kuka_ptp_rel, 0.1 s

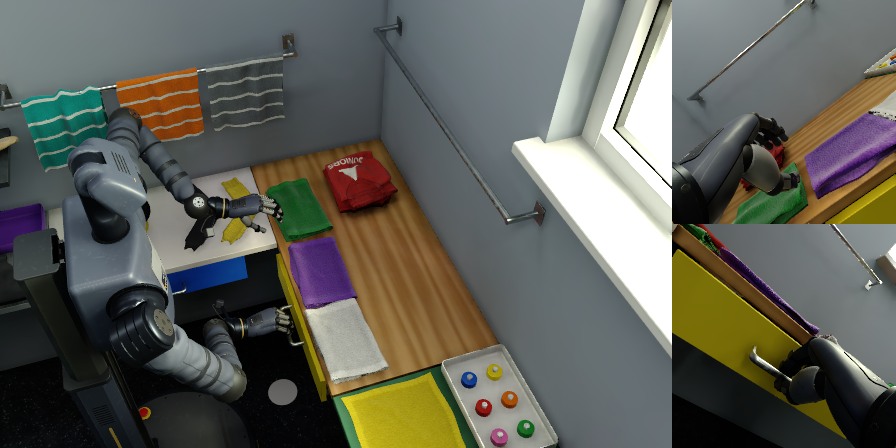R joints 26 0 -104 66 -49 -85 116, 423 79 712, 64 -1 -77, 77 1 64, 0, tips 16 40 124, 21 56 125, 5 55 126, -12 59 122, -28 56 110. L joints 40 83 -89 133 -47 -49 116, 447 276 951, 60 -11 -79, -78 14 -61, 50, tips 15 -14 124, 21 -79 125, 4 -79 125, -12 -80 122, -27 -82 109. Torso joints 750. Base. Camera 207 -1091 2397, 21 66 -73, 95 -31 -1

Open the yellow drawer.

R: PTP_REL {A1 -0.18, A2 -0.09, A3 -0.03, A4 -0.01, A5 -0.09, A6 -0.13, A7 -0.04}
L: PTP_REL {A1 0.05, A2 -0.08, A3 0.03, A4 -0.10, A5 0.12, A6 0.07, A7 -0.04}
L: GRIP(50.0)
SET_base({forward -0.5, left 0.0, turn_left -0.01})
